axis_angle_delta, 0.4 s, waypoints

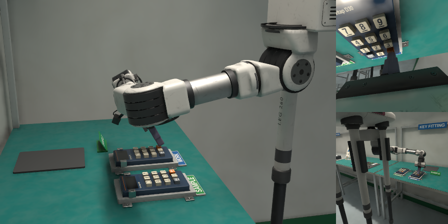R 454 -344 55, -47 5 -88, -12 -99 0, 0. Base. Camera 844 863 508, -32 -91 -27, -94 33 0

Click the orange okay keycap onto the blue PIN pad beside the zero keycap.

position: 0.0 0.1 -1.3; rotation: 0.65 -0.75 0.09 0.1
base: 0.0 0.0 0.0
